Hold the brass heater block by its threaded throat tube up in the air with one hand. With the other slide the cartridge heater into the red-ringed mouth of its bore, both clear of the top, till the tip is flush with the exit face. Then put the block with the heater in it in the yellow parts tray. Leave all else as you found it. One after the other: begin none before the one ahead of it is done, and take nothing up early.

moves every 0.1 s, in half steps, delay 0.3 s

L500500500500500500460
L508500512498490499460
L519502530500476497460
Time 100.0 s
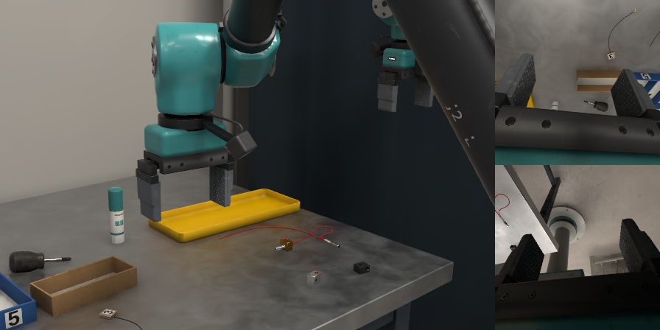C515 R580556566500600500582500558094 L482571454500600500419500442094

L529506543500468494466
L532506546500466494500
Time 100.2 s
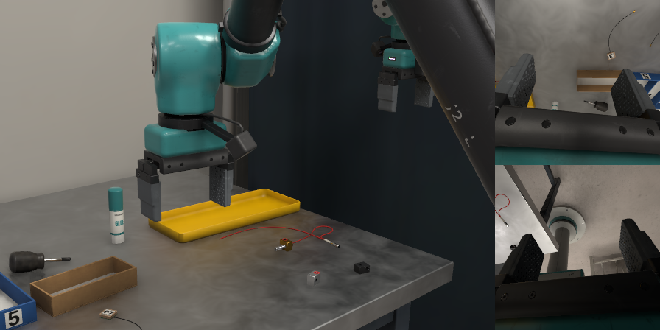C515 R580556566500600500582500558094 L482571455501600499420500439084

L532508546500464494500
L532510546500464494500
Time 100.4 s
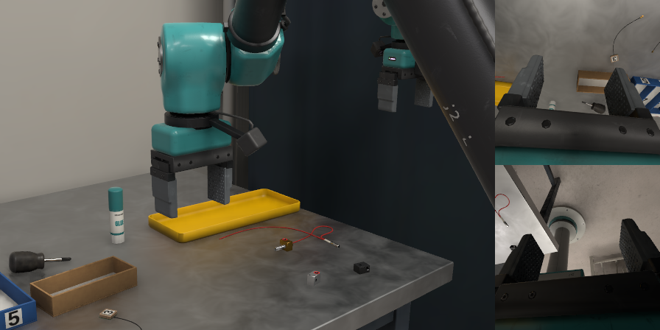C515 R580556566500600500582500558094 L485572460503600500428502430066

L532512546500464494500
L531512547500464494500
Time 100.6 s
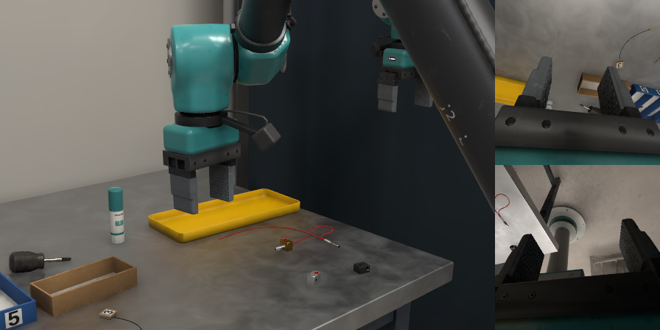C515 R580556566500600500582500558094 L488572463504600500436502424053

L529514546500464494500
L530516545501464493500
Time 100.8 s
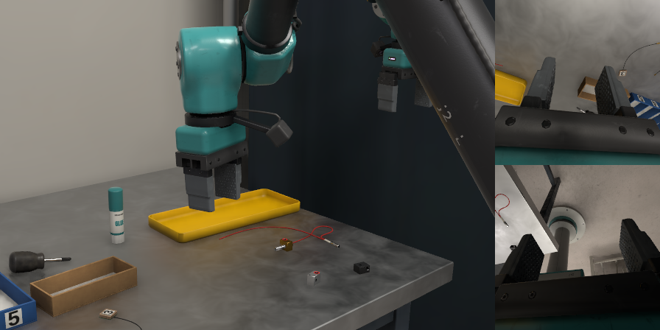C515 R580556566500600500582500558094 L491573468506600500447503415050

L532516546501464493500
L530516545500464494500
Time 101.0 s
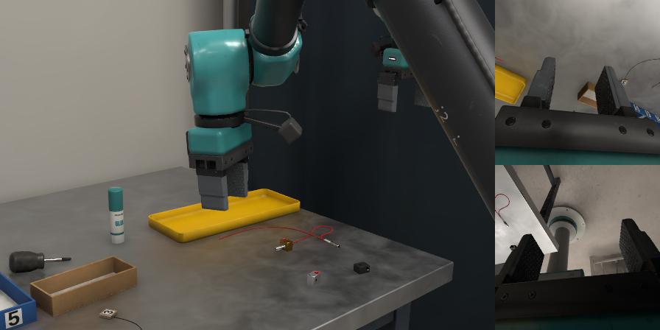C515 R580556566500600500582500558094 L495575475509600501463504407050

L529518543500464494500
L530520545500464494500
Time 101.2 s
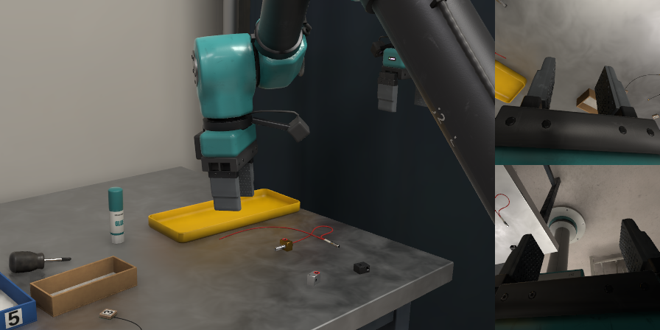C515 R580556566500600500582500558094 L499577480511599502476505403050

L529522546500464494500
L529520543500464494500
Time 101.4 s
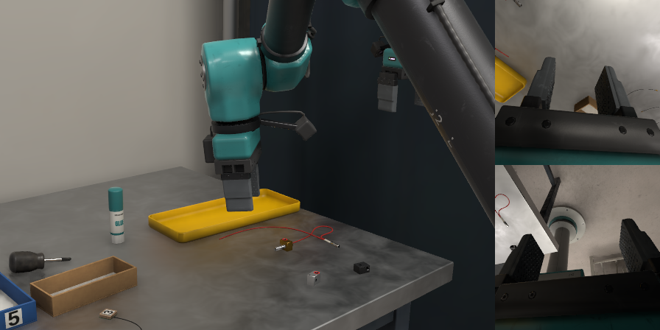C515 R580556566500600500582500558094 L502579484512599503489505401050

L529522543500464494500
L529524543500464494500
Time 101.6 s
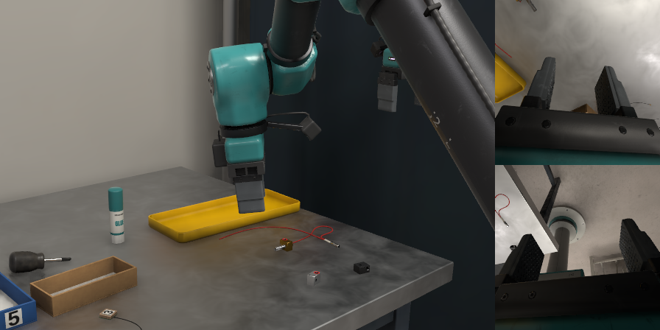C515 R580556566500600500582500558094 L505581488514599504500504400050

L527526542500464494500
L526528541500464494500
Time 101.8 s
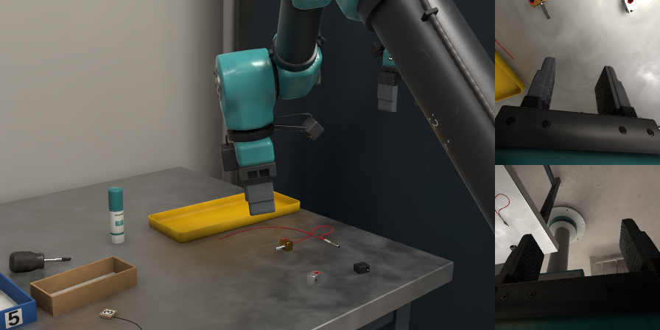C515 R580556566500600500582500558094 L509584494515599506517503402050

L526530541501464496500
L526534538501464496500
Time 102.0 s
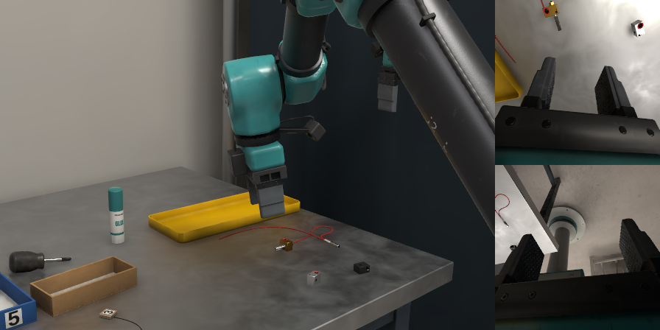C515 R580556566500600500582500558094 L512586499516598508531502405050

L521536531500466494500
L513536522500470494500
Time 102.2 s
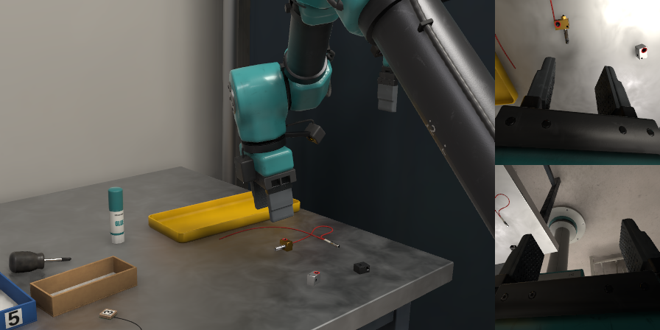C515 R580556566500600500582500558094 L514590503517598510544502410050

L507528514501480496500
L502512504501492498500
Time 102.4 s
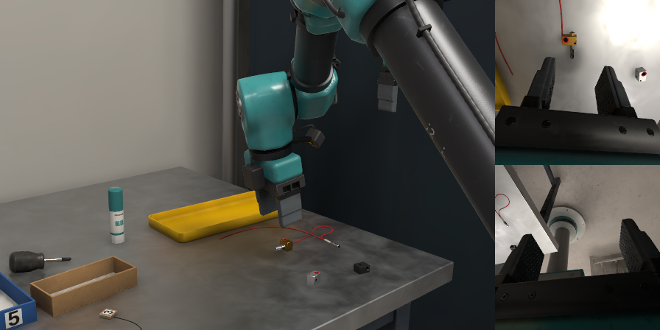C515 R580556566500600500582500558094 L516593506517598512553501415050

L500502500
hold
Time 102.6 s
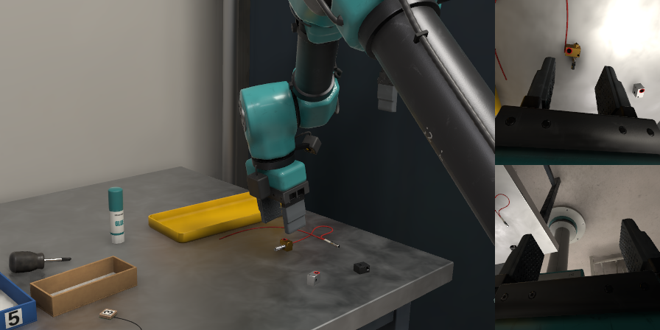C515 R580556566500600500582500558094 L518596508518598513561500421050

L500500500500500500483
L493512496
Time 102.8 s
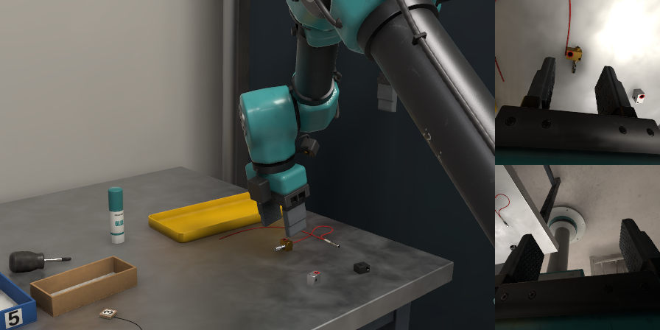C515 R580556566500600500582500558094 L518597508518597514563500422050

L484532491500502500500
L482542490
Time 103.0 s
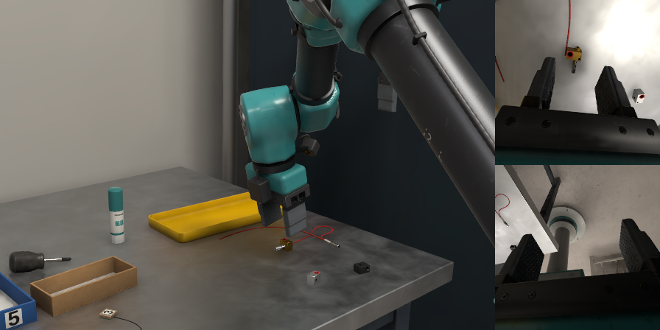C515 R580556566500600500582500558094 L518597508518597514563500422049

L490538494
L494530498
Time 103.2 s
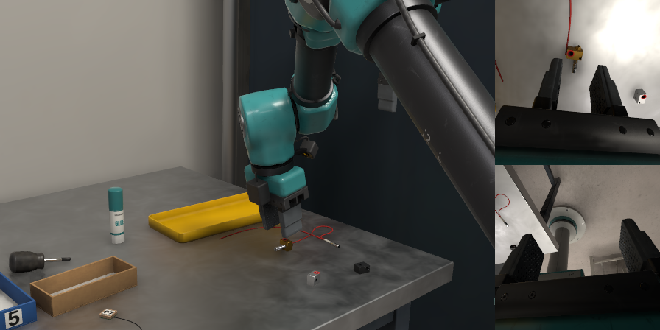C515 R580556566500600500582500558094 L516600507518597514562500422033

L498522499
L498512499
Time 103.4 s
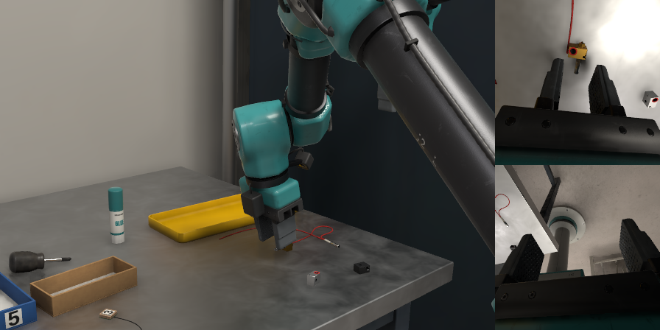C515 R580556566500600500582500558094 L515604507518597514562500422033

hold
hold
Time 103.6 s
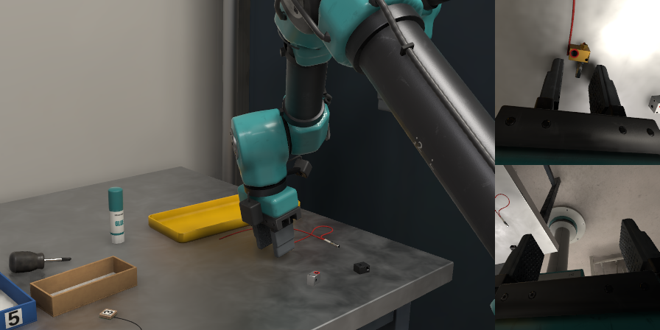C515 R580556566500600500582500558094 L515607507518597514562500422033

L500502500502500501467
hold
hold
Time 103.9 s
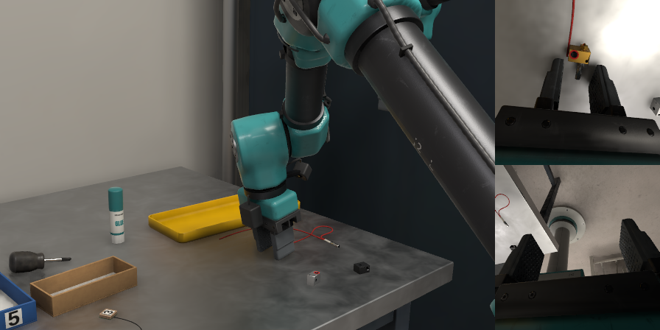C515 R580556566500600500582500558094 L515607507518597514562500422033

hold
hold
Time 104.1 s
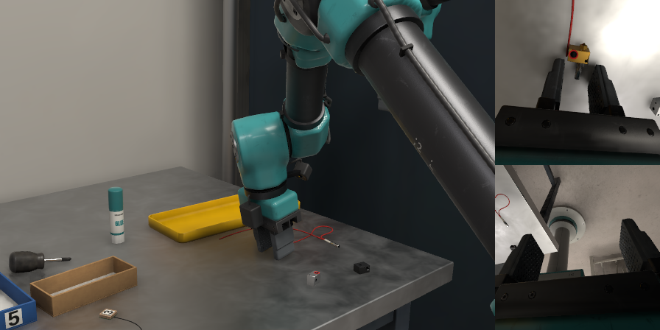C515 R580556566500600500582500558094 L515607506517597514562500422022

hold
R497502495500500500460 L499500502
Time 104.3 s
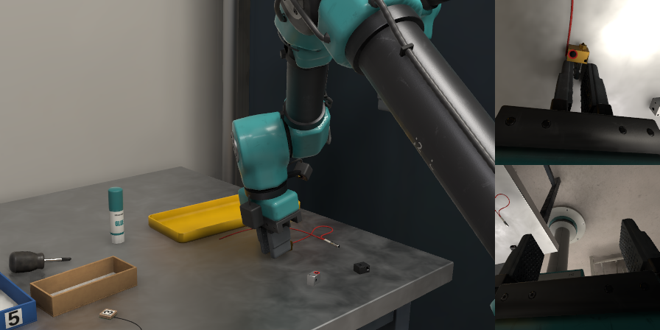C515 R580556566500600500582500558094 L515607506517597514562500422009

R483504477500500500460 L499488502
R467510459500500500460 L500472500498500499500
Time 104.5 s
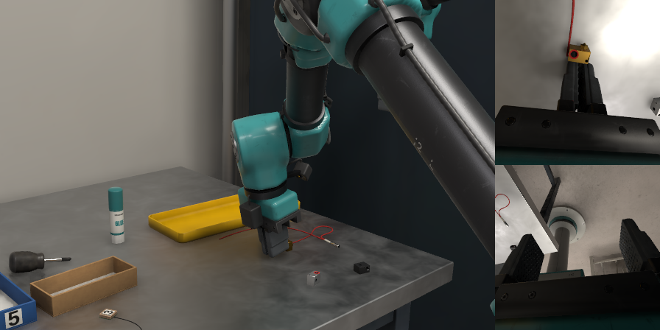C515 R580556566500600500582500558094 L515607506517597514562500422005

R453520441 L498454499493500496500
R445532429 L495442496485502493500
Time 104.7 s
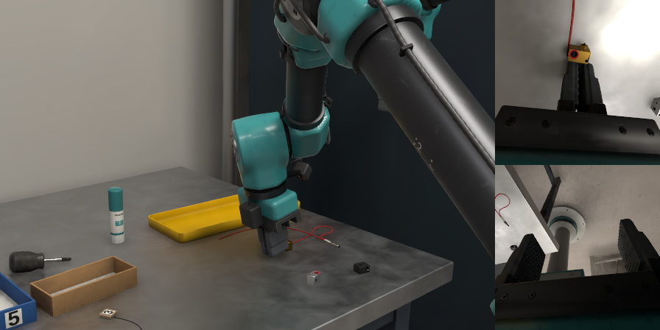C515 R578556564500600500582500558082 L514607507517597514562500422004

R443540425 L493434496476502488500
R448546429 L490430497472502484500
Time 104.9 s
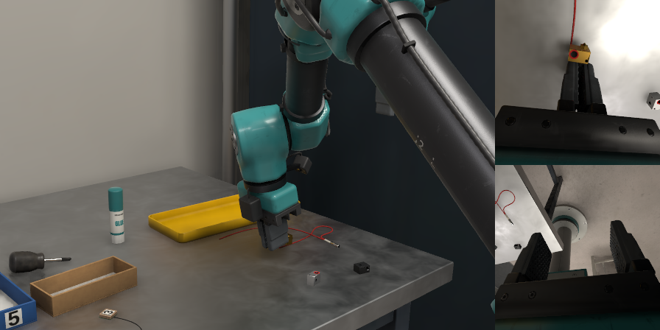C515 R575558560500600500582500558068 L514603507518597513562499422004

R447554430 L483430496469502484500
R448556432 L477432496469504484500
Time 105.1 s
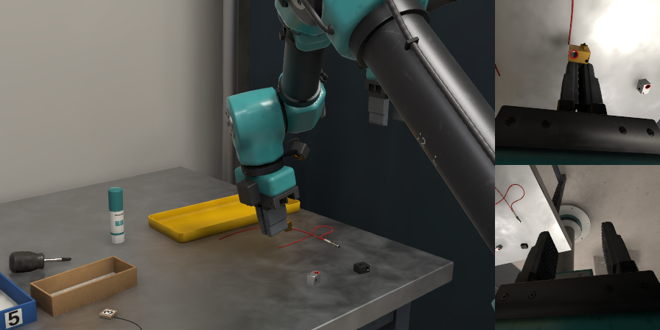C515 R567563550500600500582500558051 L513595506523597504561489422004

R450560436 L471438496467504483500
R451562437 L463442497469502484500
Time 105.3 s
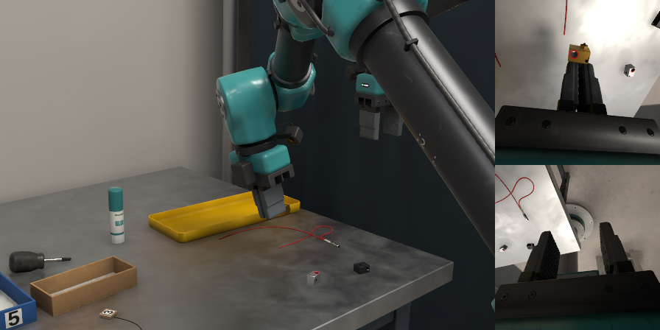C515 R563567544500600500582500558051 L512589506527596496560480423004

R451566440 L456456499471502485500
R455568442 L459470499475502486500
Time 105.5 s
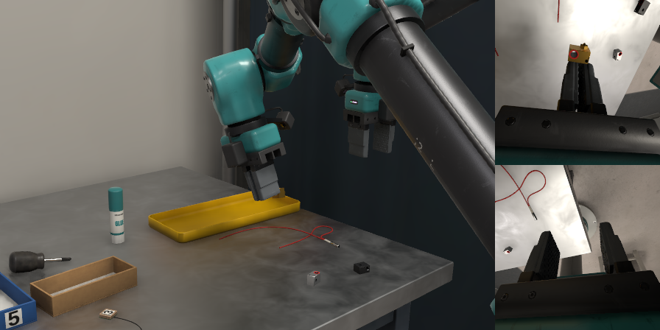C515 R556575535501600500582500558051 L509580505534592482557464426004

R456570449 L474488499485500493500
R463564460 L492498501494500498500
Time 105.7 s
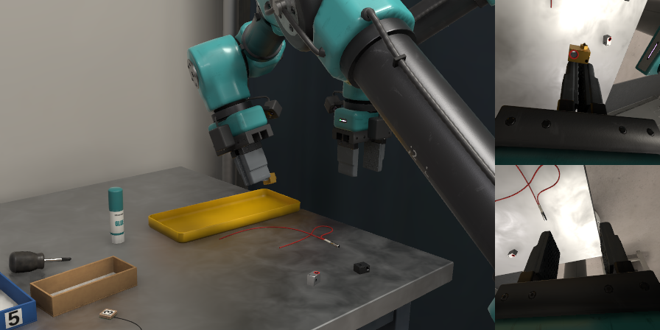C515 R552580530501600500582500558051 L505575505538589474555456429004

R476554476500498500500
R485540490 L500500500
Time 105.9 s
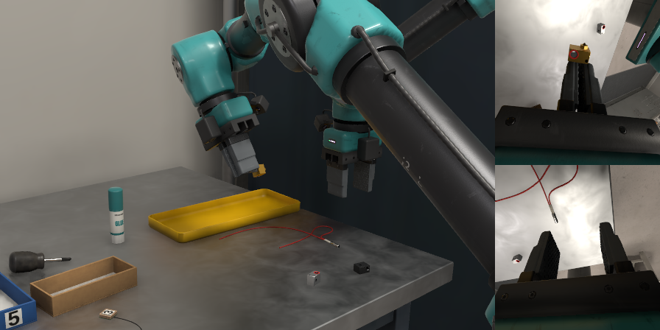C515 R547588524501600500582499558051 L501573505542585467552448432004

R493520496
hold
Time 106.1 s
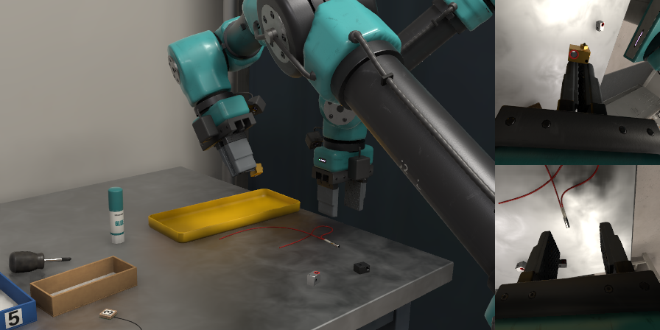C515 R543595520501600500581499558051 L501573505542584466552447433004

hold
hold
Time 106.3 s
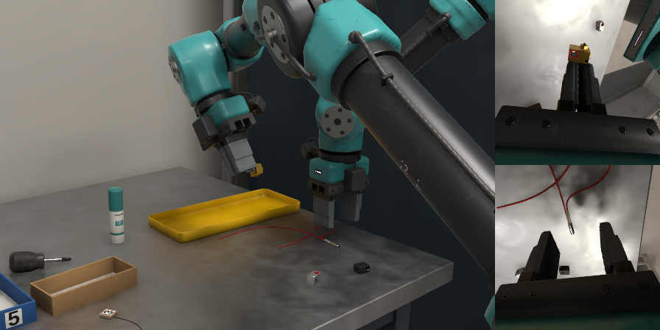C515 R542599519501600500581499558051 L501573505542584466552447433004

R486518507500500503481
R475534510500502503500
R479538509
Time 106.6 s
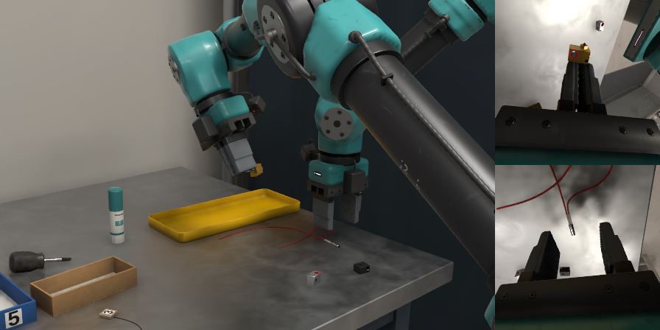C515 R542599519501600500581500558051 L501573505542584466552447433004

R489530506
R495522503
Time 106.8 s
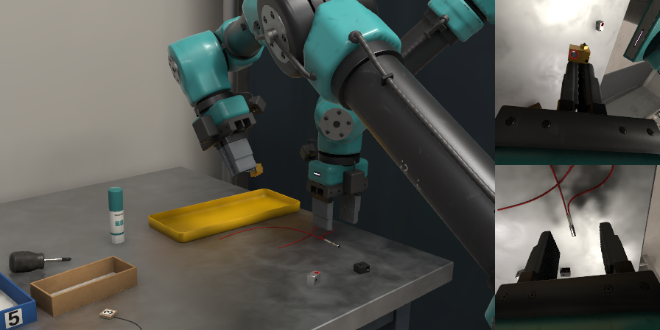C515 R541600520500600500581500558051 L501572505542584466552447433004

R497516500
R500508500
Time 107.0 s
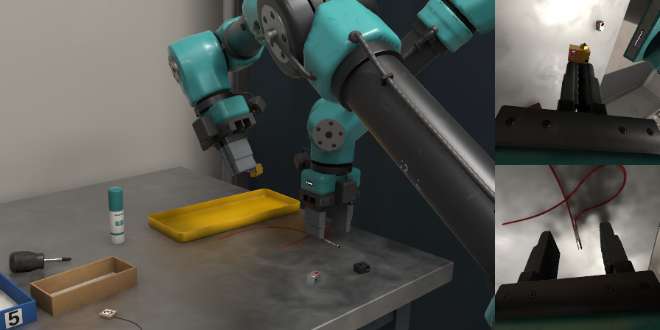C515 R538605521499600500582500558044 L501573505542584466552447433004

hold
hold
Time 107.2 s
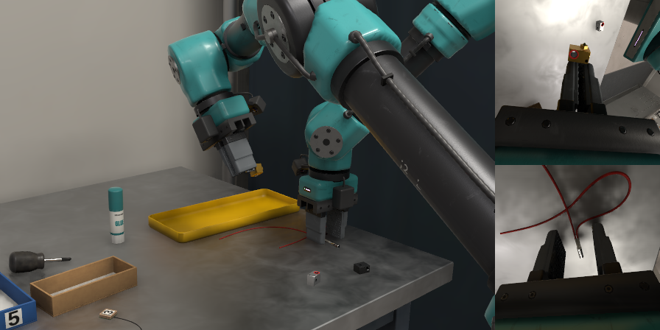C515 R537607521499600500582500558032 L501573505542584466552447433004

R500502500
R500504500
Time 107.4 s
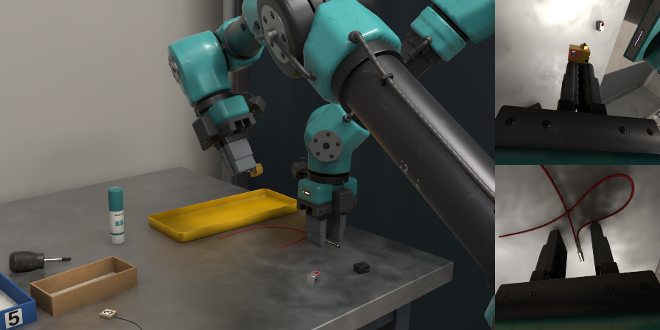C515 R537608521500600500582500558031 L501573505542584466552447433004

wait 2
R500504500500500500469
hold
R498504499
hold
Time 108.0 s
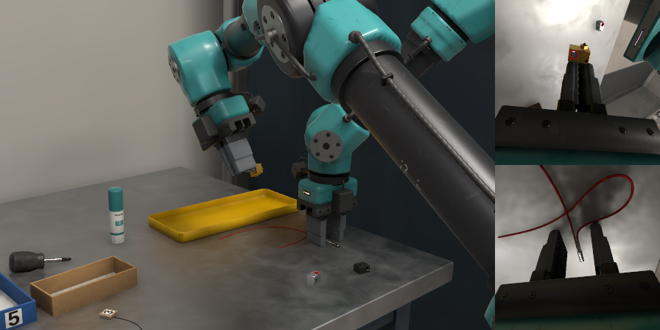C515 R538608521500600500582500558031 L501573505542584466552447433004

L500500500
hold
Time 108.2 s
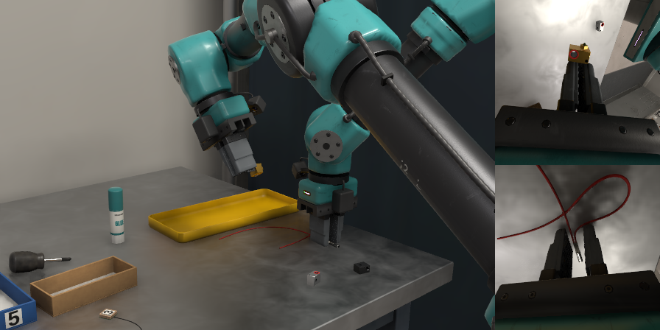C515 R538608521500600500582500558013 L501573505542584466552447433004

R498496499500500503500
R498480499500498506500 L500500497
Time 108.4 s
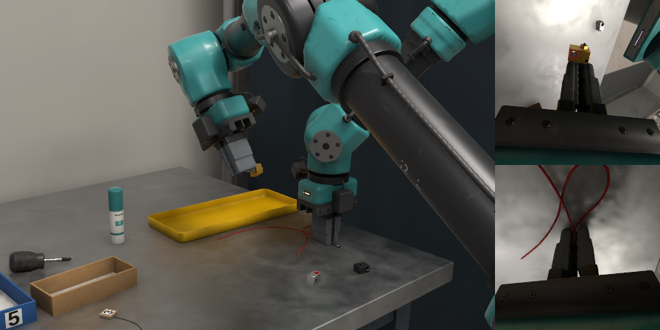C515 R538608521500600500582500558005 L501573505542584466552447433004

R497466500502492513500 L501500496
R496466502504484520500 L500500494498500499500
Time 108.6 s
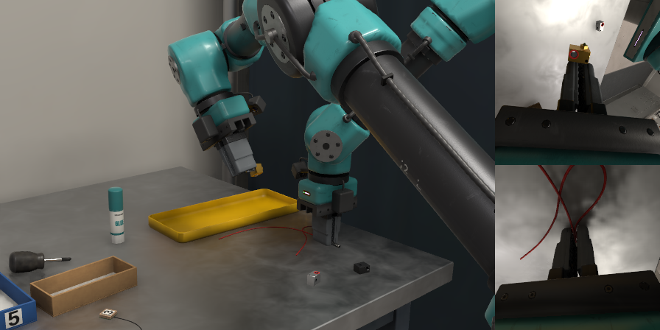C515 R538608521500600500582500558005 L501573505542584466552447433004

R493472502506480526500 L500502494
R492472501506478529500 L501502493500498497500
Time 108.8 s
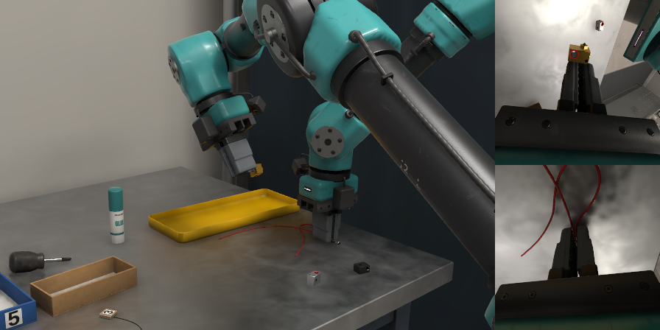C515 R537604521495600501580503560005 L501573505542584466552447433004

R493472499505478531500 L501500493
R493472499505478531500 L500500494498500499500
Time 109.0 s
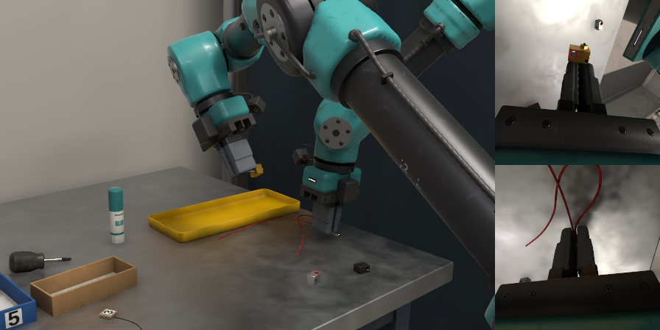C515 R537602521488599502576508565005 L501573504542584465552446433004

R493472499506478529500 L501502493498500499500
R491472498506478529500 L499502492500500497500
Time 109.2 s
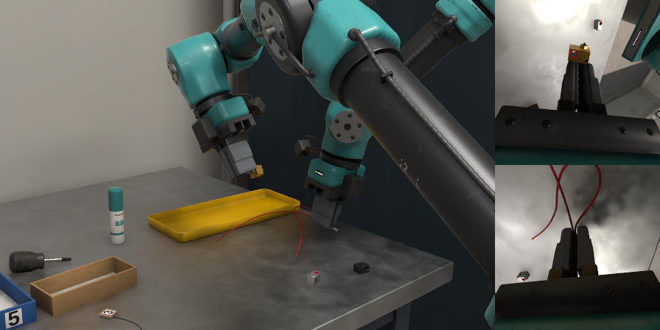C515 R535598521474597503567516572005 L501573503543583466552446434004

R491472498505480528500 L499500492498498496500
R493474496505480528500 L499500492
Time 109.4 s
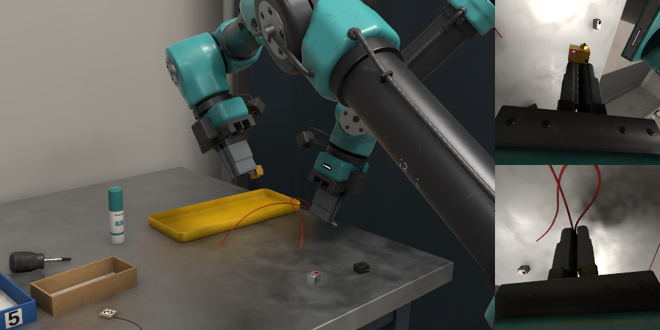C515 R535595521463593503559521578005 L501573502544583465551445434004

R493474496505478528500 L499502492498500499500
R490472497506478526500 L501502490498500499500
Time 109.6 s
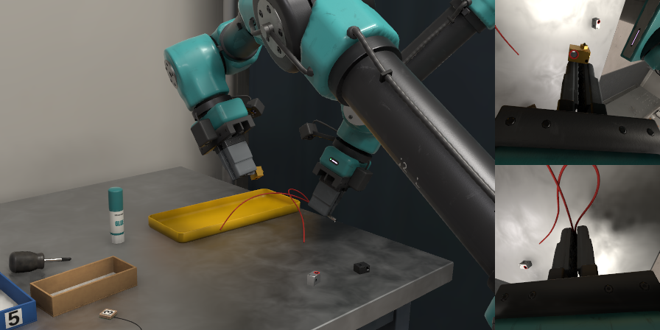C515 R534593521455589502552524582005 L501573502545582465551445434004

R490472494505480525500 L499502489498500496500
R490472494505478528500 L499500489498498496500
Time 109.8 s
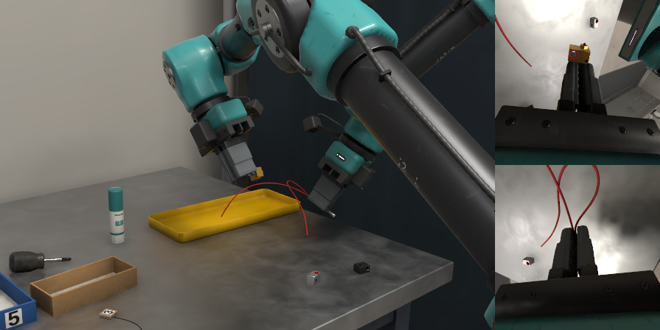C515 R533589520444583499541528587005 L501573501546582465551444435004

R488472492505476531500 L501500490
R488472492505476531500 L501500490497500497500
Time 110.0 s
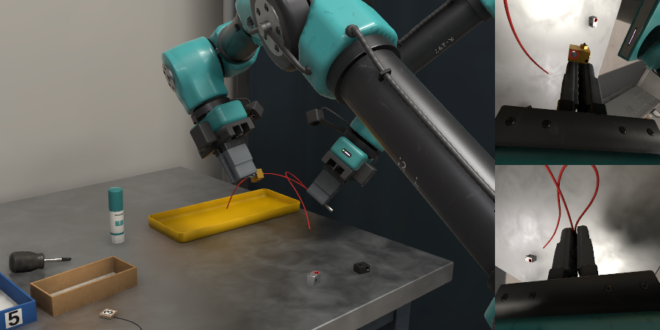C515 R532586520436577497531530590005 L501573499547581464550443435004

R487472491504478530500 L499502489498500496500
R485472493505478531500 L499502492
